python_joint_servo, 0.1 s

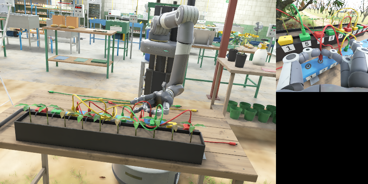R joints -39 72 -1 113 76 -96 124, 636 190 90, 96 -16 -21, -16 -99 0, 0, tips 0 -17 158, 30 94 176, 0 7 161, -30 95 176. Torso joints 875. Base. Camera 1640 534 572, -87 -36 -34, -41 91 9
arm.servo_j([-0.673, 1.254, -0.025, 1.970, 1.319, -1.673, 2.159])
arm.gripper.move(0.000)
arm.move_thumb(0.000, -0.017, 0.158)
arm.move_index(0.030, 0.094, 0.176)
arm.move_middle(0.000, 0.007, 0.161)
arm.move_ring(-0.030, 0.095, 0.176)
torso.move(0.875)
base.move(0.000, 0.000, 0.000)

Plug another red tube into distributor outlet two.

arm.servo_j([-0.673, 1.265, -0.026, 1.957, 1.313, -1.671, 2.158])
arm.move_thumb(0.000, -0.012, 0.156)
arm.move_middle(0.000, -0.001, 0.157)
arm.move_ring(-0.030, 0.094, 0.177)
